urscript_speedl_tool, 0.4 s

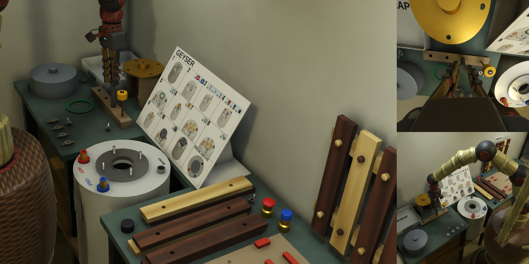R -233 844 1639, 0 100 -1, 65 -1 -76, 22. Base. Camera 986, 4 54 84, 100 -7 0

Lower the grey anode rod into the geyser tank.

speedl(in_tool([0.000, -0.001, -0.054, 0.00, 0.00, 0.00]), a=5)
rq_move(221)
set_base([0.000, 0.000, 0.000])
